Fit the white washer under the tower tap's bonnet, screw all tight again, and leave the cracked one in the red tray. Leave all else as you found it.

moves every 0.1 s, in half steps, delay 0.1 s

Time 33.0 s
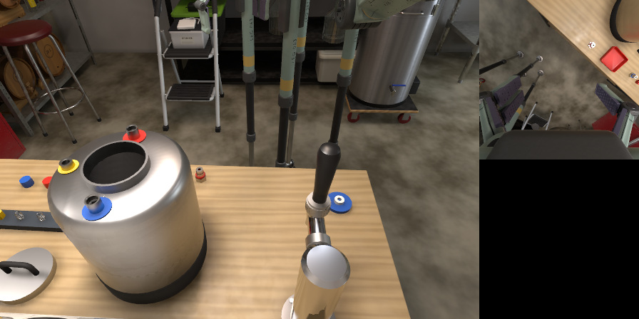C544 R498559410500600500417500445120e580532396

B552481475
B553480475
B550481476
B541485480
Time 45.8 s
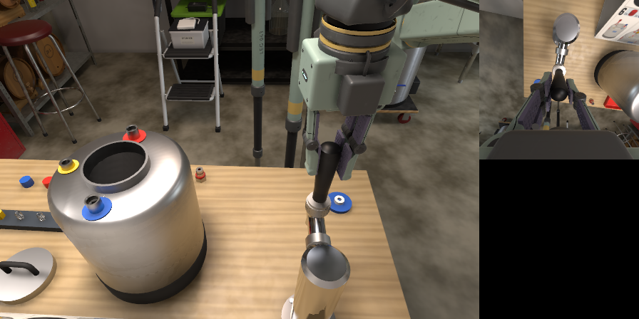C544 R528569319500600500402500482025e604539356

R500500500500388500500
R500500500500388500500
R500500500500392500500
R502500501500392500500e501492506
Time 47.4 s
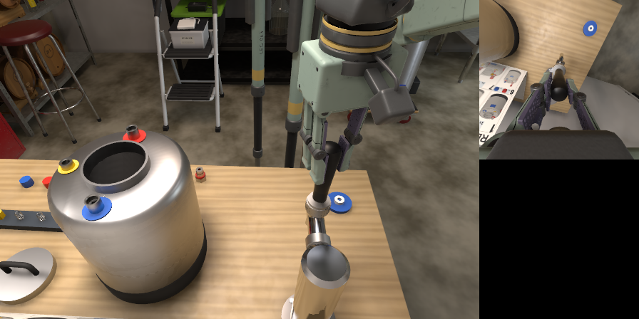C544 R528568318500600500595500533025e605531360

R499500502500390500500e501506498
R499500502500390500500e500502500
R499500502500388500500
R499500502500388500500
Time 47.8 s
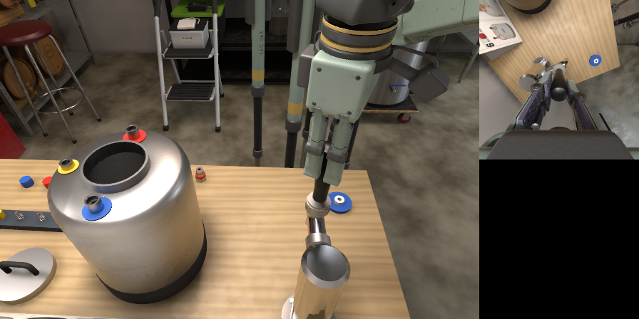C544 R528568318500600500541500591025e604532360

R499500502500398500500
R499500502500438500500
R499500502500478500500
hold
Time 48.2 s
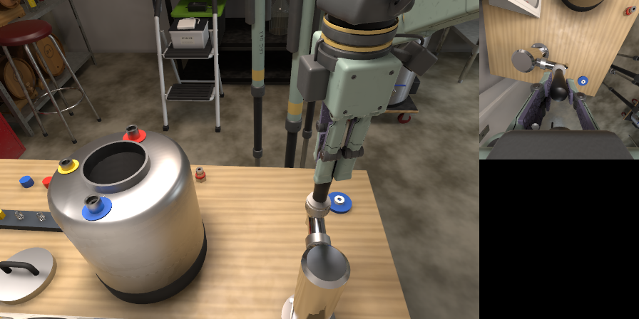C544 R528568319500600500483500599025e605527363

hold
R500500500500506500511
R500500500500518500500
R499500502500554500500e500520487
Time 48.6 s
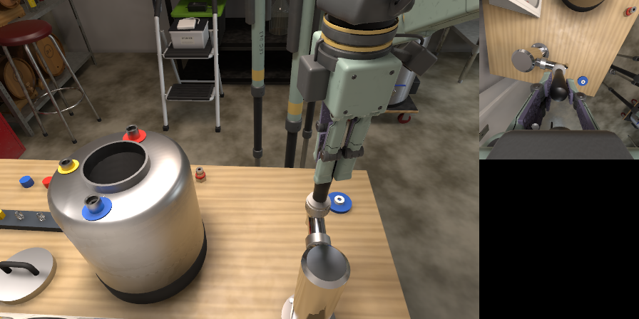C544 R528568319500600500485500599027e605526363

R500500500498590499500
R501502498498608499500
R500500500500610500500
R500500500500612500500
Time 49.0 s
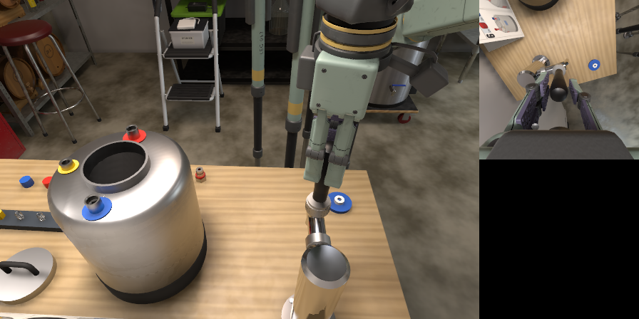C544 R528568319500600500548500588036e605531361

R500500500500612500500
R500500500500610500500
R500500500498608499500e495528484
R498500499498610499500
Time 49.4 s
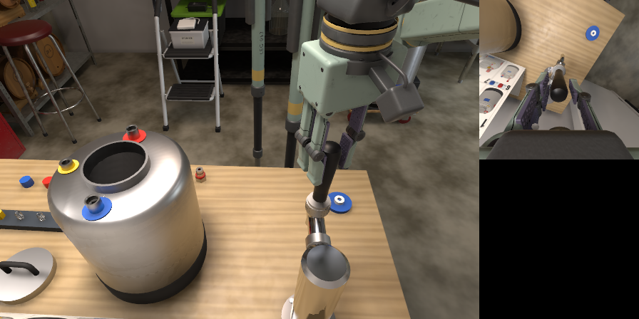C544 R528568319499600500597500524036e604537358

R500502500500612500500
R500502500501612498500e497500500
R500500500500610500500
R500498500500612500500
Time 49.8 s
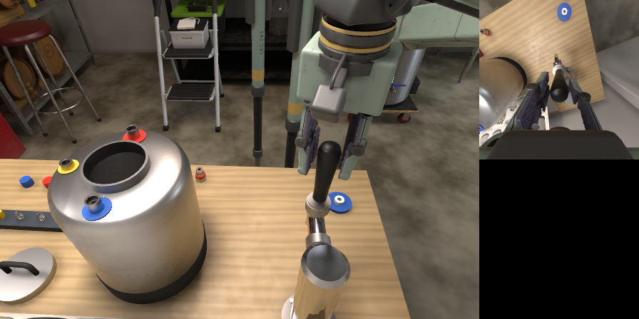C544 R528568319500600500583500444036e604541355

R500500500500610500500e502498501
R500502500500610500500
R500500500500608500500
R500500500500610500500e500494503
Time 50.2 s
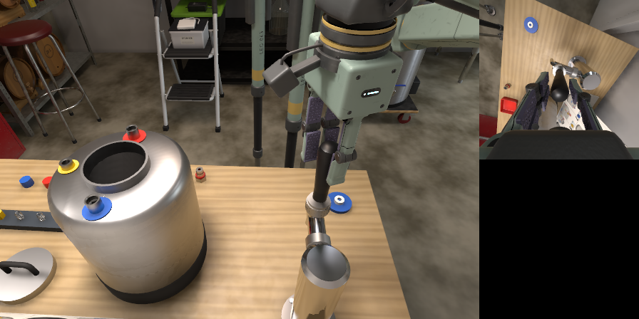C544 R528568319500600500517500401036e603541355

R501500498500612500500
R500498500500610500500e500500500
R500500500500612500500e502492504
R500502500500612500500
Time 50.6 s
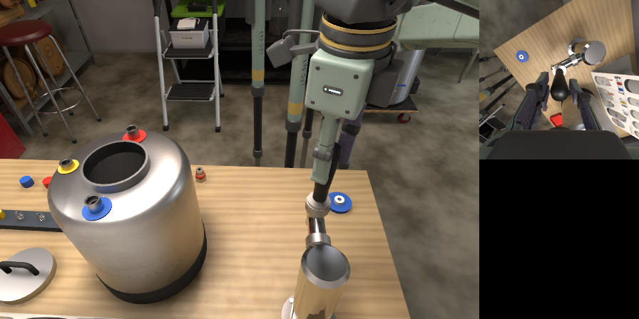C544 R528568319500600500439500421036e603541355

R500500500500612500500e500506497
R498500499500612500500e500494503
R500500500500610500500
R502498501500610500500e500508497
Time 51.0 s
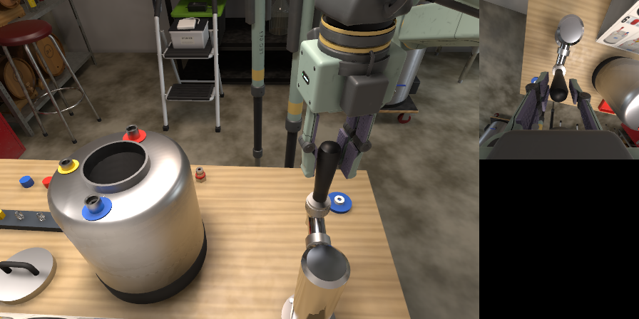C544 R528568318500600500400500491036e603540355

R500500500500610500500e502498501
R500500500500612500500
R500500500500604500482
R500500500500574500500
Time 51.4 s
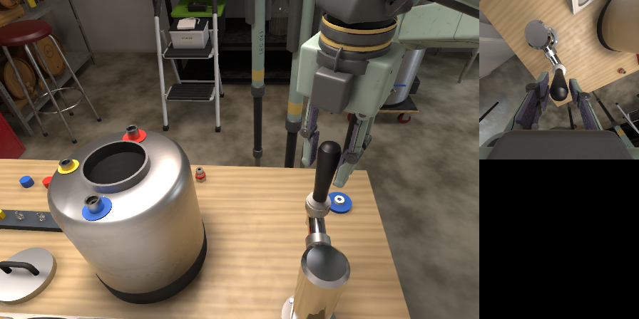C544 R528568319500600500425500567036e603541355

R500502500500534500500
R499500502500496500500
R500500500500466500500
R500500500500432500500
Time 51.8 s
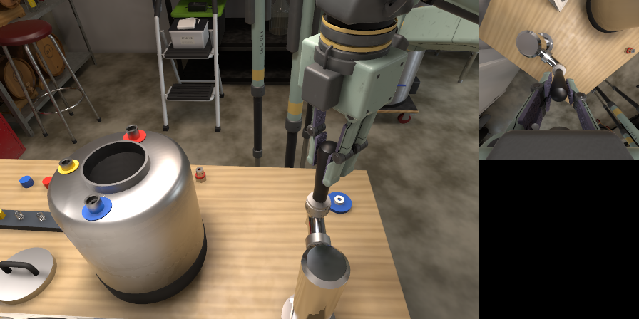C544 R528568319500600500438500578026e603543354

R500500500500404500492
R500500500500390500500
R500500500500390500500
R500500500500392500500e504470515
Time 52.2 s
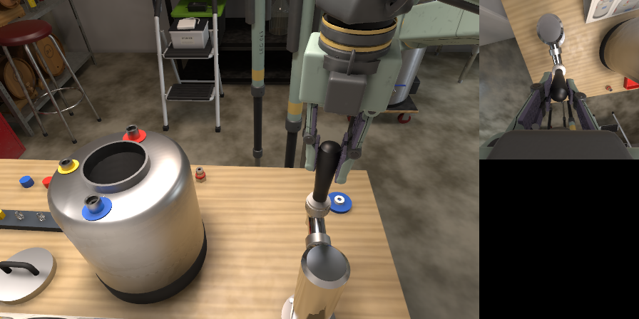C544 R528568319500600500402500519025e604539356

R500500500500392500500
R500500500500390500500
R500500500500388500500
R500500500500390500500e501486508
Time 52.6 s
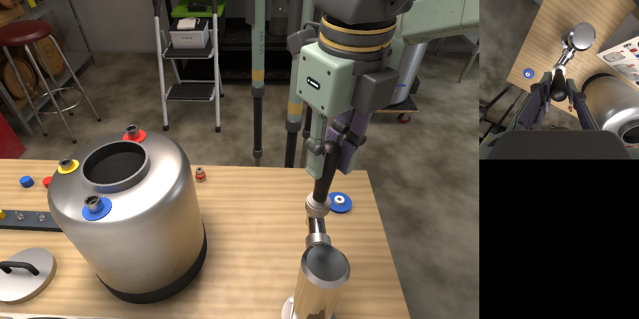C544 R528568318500600500419500442025e604533359

R502500501500388500500e500494503
R502500501500390500500e500502497
R502500501500390500500e500502497
R502500501500390500500e499496502
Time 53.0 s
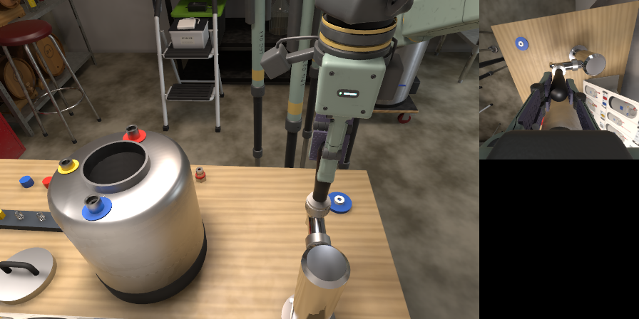C544 R528568318500600500487500401025e605532360

R502500501500390500500e500502500
R500500503500388500500
R500500503500390500500e501502498
R500500503500390500500
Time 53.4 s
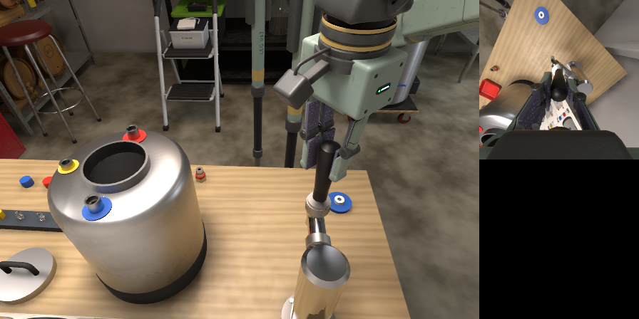C544 R528568318500600500564500423025e604531361

R500500503500390500500e501508496
R499500502500390500500
R499500502500392500500e500502500
R499500502500390500500e501504498
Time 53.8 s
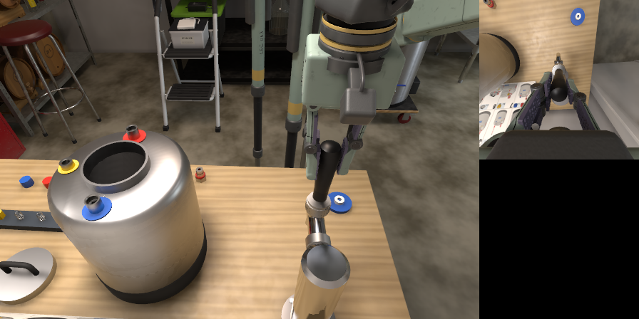C544 R528568318500600500600500495025e604531360

R499500502500390500500e502500501
R499500502500388500500e503502500
R499500502500390500500
R499500502500390500500e501504498
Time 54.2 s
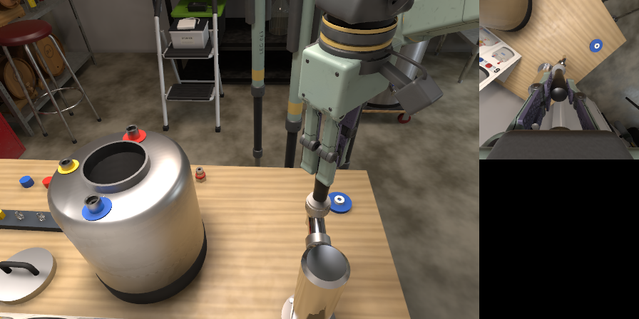C544 R528568318500600500572500569025e604531360

R499500502500388500500
R499500502500390500500e501488508
R499500502500398500500
R500500500500436500500
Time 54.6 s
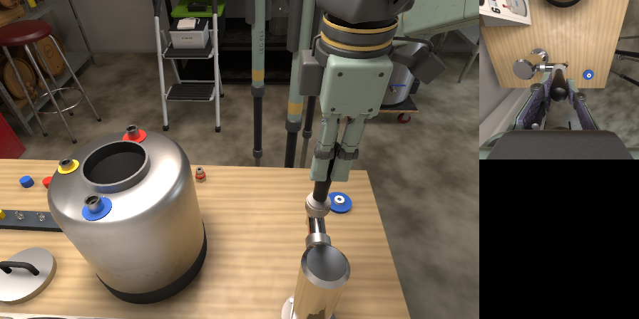C544 R528568319500600500499500600025e605530361

R500500500500476500500
hold
hold
R500500500500506500511
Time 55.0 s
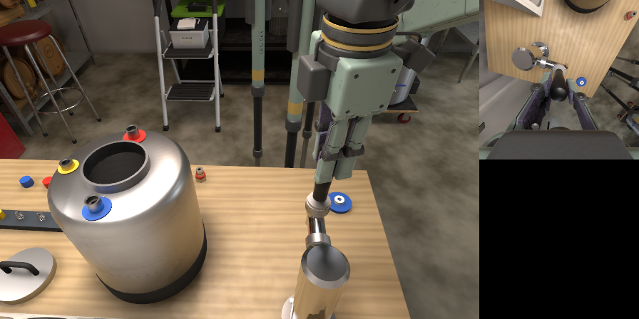C544 R528568319500600500479500598025e604528362

R500500500500518500500
R500500500500554500500
R500500500500592500500
R498500499498608499500
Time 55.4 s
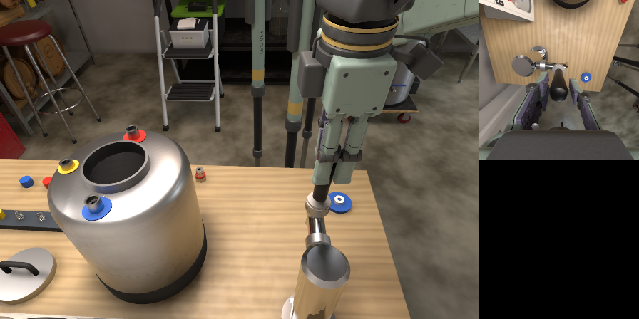C544 R528568319500600500507500600036e605529362

R500500500498612499500
R500500500500612500500
R500500500500610500500e497532483
R500500500500612500500
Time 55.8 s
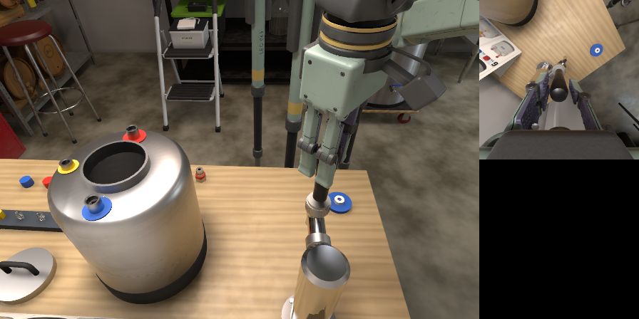C544 R528568319500600500578500562036e604534359

R500502500500612500500
R500500500500612500500
R500500500500610500500
R500500500500610500500e498500499
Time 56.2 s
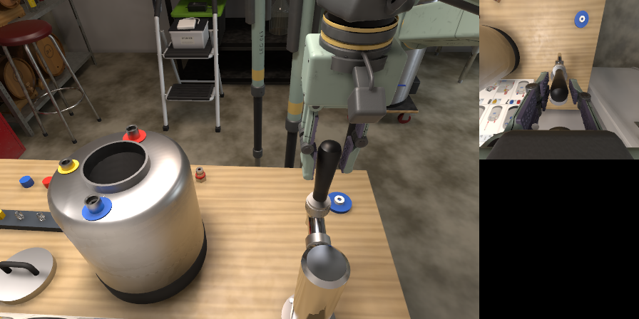C544 R528568319500600500599500484036e604540356

R500500500498610499500
R500500500498610499500e500494503
R500500500500612500500e500494503
R500500500500612500500
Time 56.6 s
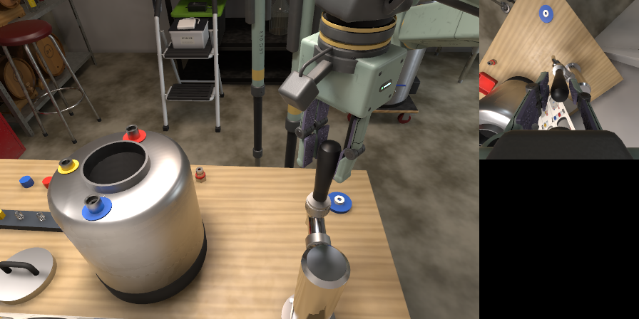C544 R528568318500600500556500417036e603541355

R500500500500614500500e498502499
R500500500500610500500e499494502
R500500500500610500500
R500500500500614500500e498502499
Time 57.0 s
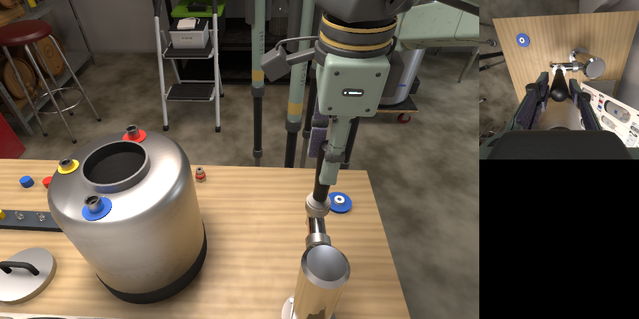C544 R528568319500600500476500403036e603540356

R500500500500612500500e497494500
R500500500500610500500
R500500500500610500500e502496501
R500502500500612500500
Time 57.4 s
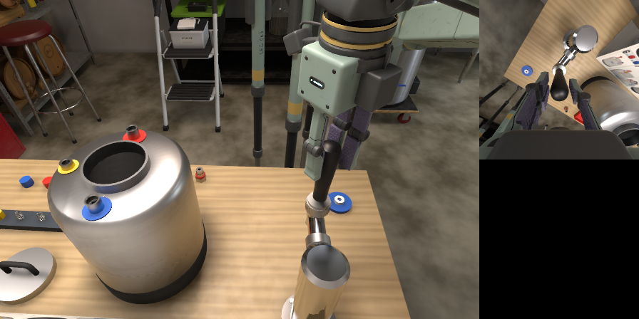C544 R528568319500600500412500452036e603541355

R500500500500614500500
R500500500500612500500e500494503
R500500500498610499500
R500498500498610499500
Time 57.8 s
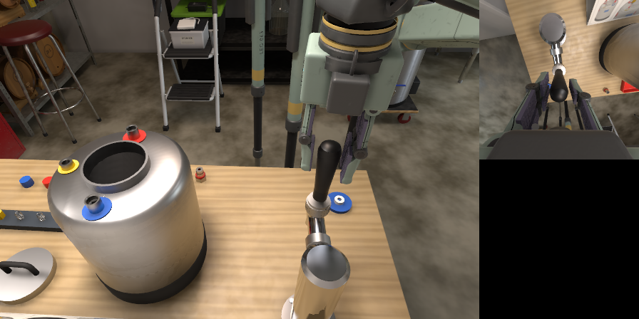C544 R528568318500600500405500533036e603541355

R500500500500606500482
R501502498500574500500
R500500500500534500500
R499500502500496500500
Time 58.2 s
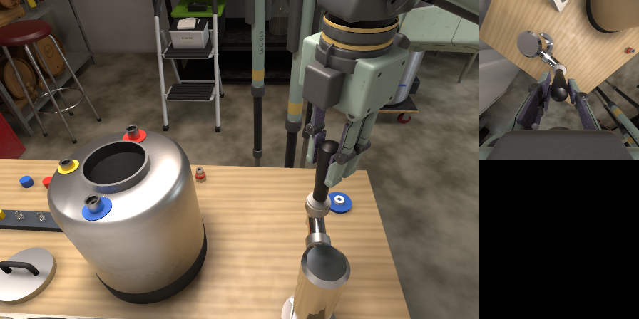C544 R528568318500600500443500582027e603544354

R500500500500466500500
R500500500500434500500
R500500500500404500491
R500500500500390500500
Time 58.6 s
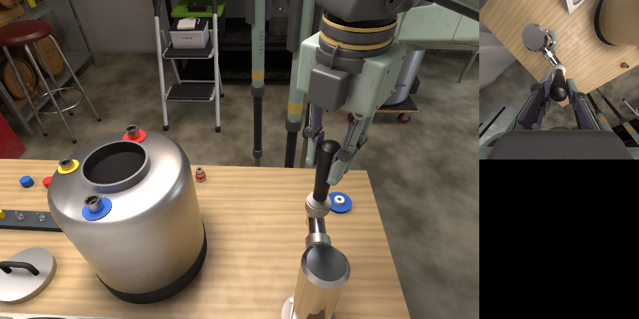C544 R528568319500600500419500559025e603542355

R500500500500388500500
R500500500502388501500e504470515
R500500500502390501500
R500500500500390500500
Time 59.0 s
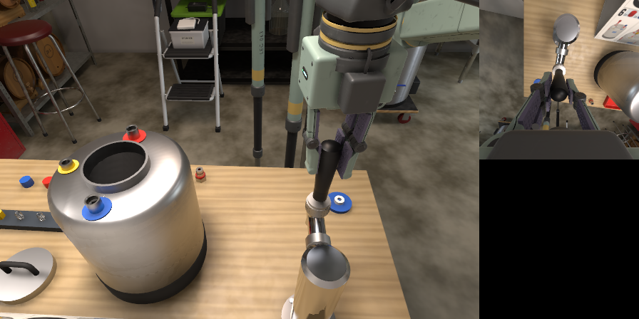C544 R528568318500600500402500480025e604537357

R500500500500390500500
R502500501500390500500
R502500501500392500500e500492503
R502500501500388500500
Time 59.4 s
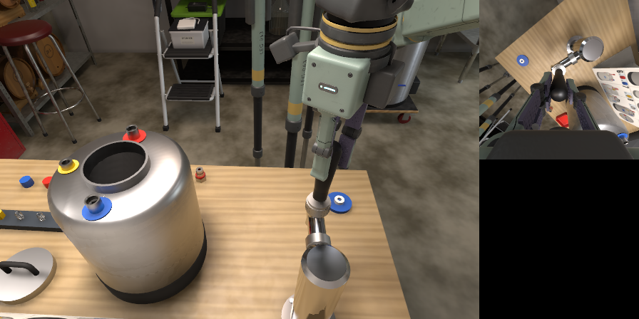C544 R528568318500600500447500415025e604531360

R502500501500388500500e500504497
R502500501500392500500e500504497
R502500501500390500500e500504497
R500500503500388500500e500500500
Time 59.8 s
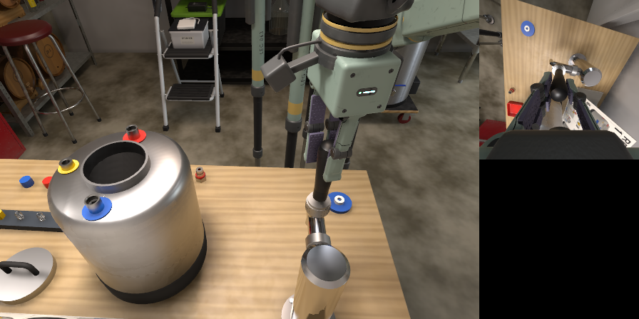C544 R528568318500600500526500403025e604531360

R500500503500388500500e500496503
R500500503500390500500e501502498
R500500503500390500500e501502498
R499500502500390500500e500506497
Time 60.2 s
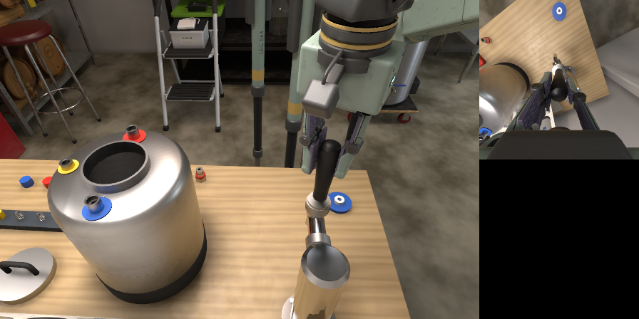C544 R528568318500600500589500454025e604531360

R499500502500390500500
R499500502500390500500e501504498
R499500502500392500500
R499500502500390500500e500502500
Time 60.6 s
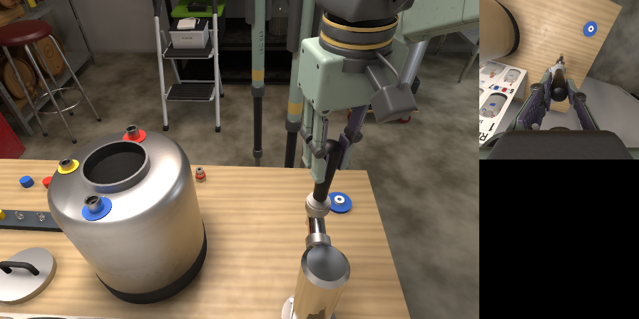C544 R528568318500600500594500533025e604531360

R499500502500388500500e501504498
R499500502500392500500e502498501
R499500502500392500500e502500501
R499500502500388500500
